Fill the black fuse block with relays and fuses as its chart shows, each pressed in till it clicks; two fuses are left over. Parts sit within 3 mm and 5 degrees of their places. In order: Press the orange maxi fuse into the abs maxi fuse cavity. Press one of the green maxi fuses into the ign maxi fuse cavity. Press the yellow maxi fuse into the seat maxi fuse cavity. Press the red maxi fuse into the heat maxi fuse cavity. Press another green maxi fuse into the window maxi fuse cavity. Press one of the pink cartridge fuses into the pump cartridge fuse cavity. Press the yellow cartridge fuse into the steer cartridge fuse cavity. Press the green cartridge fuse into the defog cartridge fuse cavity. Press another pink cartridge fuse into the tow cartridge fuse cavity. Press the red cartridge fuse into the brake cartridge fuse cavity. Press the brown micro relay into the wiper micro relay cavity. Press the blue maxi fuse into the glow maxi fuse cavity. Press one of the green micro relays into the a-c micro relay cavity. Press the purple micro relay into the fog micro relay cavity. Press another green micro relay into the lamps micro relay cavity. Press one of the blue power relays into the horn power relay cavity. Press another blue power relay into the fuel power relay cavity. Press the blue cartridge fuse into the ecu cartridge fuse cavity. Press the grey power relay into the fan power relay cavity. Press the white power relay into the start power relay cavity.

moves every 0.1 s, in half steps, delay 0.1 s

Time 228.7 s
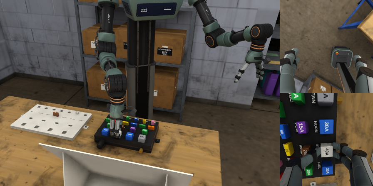C528 R478655447498600492477492403022t500481645i512520646m488519646e457589528 L639615508500600500406500466126t500575645i512426647m488426647e611583578

hold
R497506503t500511496i500491497m500490497
R499498502t500499500i500499500m500499500
R498496501t500498500i500501500m500501500
R499492502t500498500i500502500m500502500
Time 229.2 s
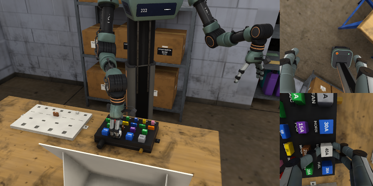C528 R478655447498600492477492403025t500479645i512521646m488520647e457590528 L638616508500600500406500466126t500575645i512426647m488426647e611583578

R499482502t500498500i500504500m500504500
R499470502t500492500i500508500m500509500
R499454502t500492500
R499442502
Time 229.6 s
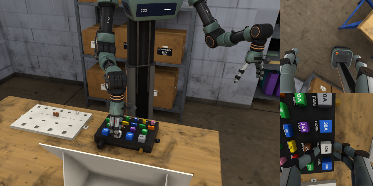C528 R478650447498600492477492403036t500473645i512527646m488526647e456590528 L638615508500600500406500466126t500575645i512426647m488426647e612583578

R498432501
R500430500
R500438500t500499501i500501501
R499454502
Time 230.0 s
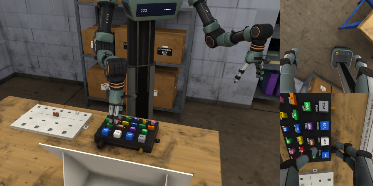C528 R478636447498600492477492403044t500469645i512530646m488530647e454589527 L638615508500600500406500466126t500575645i512426647m488426647e612583578

R499474502t500499500
hold
hold
hold
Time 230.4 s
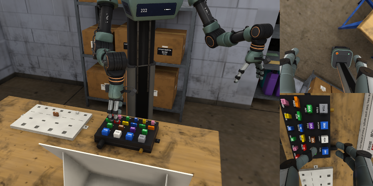C528 R477632447498600492477492403045t500468645i512531647m488530647e454588526 L638615508500600500406500466126t500575645i512426647m488426647e612583578

hold
hold
hold
hold
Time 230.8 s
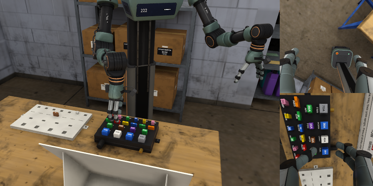C528 R478632447498600493477492403045t500468645i512531647m488530647e454588526 L638615508500600500406500466126t500575645i512426647m488426647e612583578

hold
hold
hold
hold
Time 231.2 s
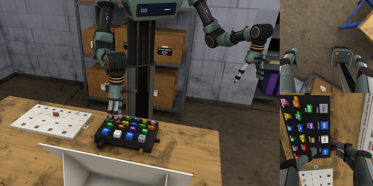C528 R478632447498600493477492403045t500468645i512531647m488530647e454588526 L638615508500600500406500466126t500575645i512426647m488426647e611583578

done
